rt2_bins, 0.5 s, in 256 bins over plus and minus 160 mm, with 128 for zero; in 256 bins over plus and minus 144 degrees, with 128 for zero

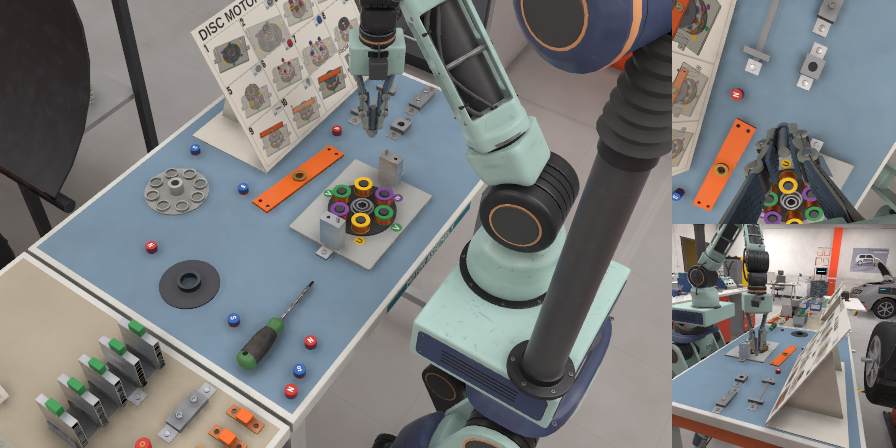R 420 -235 95, 0 -1 -100, -80 -60 0, 13. Base. Camera -149 731 1039, 37 -55 -75, -82 -57 1

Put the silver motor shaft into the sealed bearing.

0 88 219 125 128 128 129 242 128 128 128
